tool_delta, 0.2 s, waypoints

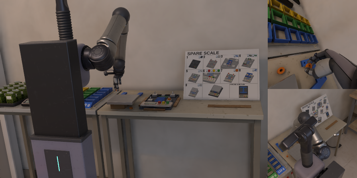R -141 473 1852, 0 100 -1, -21 1 98, 12, tips 13 26 104, 20 50 105, 5 52 105, -8 35 48. Base. Camera 550, -2 25 97, 100 8 0

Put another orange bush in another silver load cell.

R435530498499499500488t500507498i499497499m500497499r500501499 B500500500
